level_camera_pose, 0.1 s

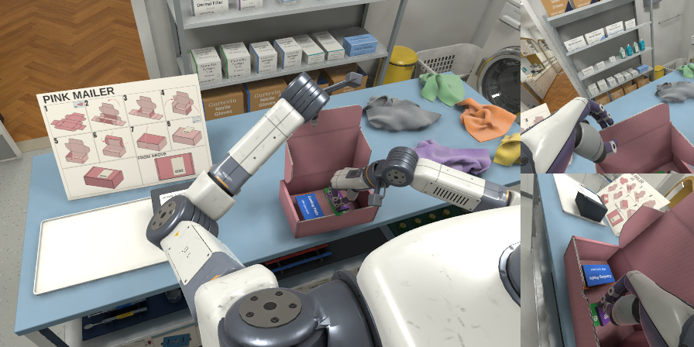R 225 791 616, -1 100 1, -87 -1 50, 0, tips 15 49 121, 24 46 124, 6 47 123, -10 43 56, -22 42 51. L 128 555 701, 29 93 24, 25 17 -95, 25, tips 15 -27 124, 24 -67 126, 6 -67 125, -10 -40 66, -21 -39 60. Base. Camera 833, 1 74 68, 100 -1 0
R556698404499600501413499550000t500500500i500500500m500500500r500500500l500500500 L532639425529593524525517405025t500500500i500500500m500500500r500500500l500500500 B500500500

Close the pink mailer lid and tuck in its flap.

R557701404500600500413500550000t506532479i492482489m498481488 L532642426529593524525517405026t500501500m500499500
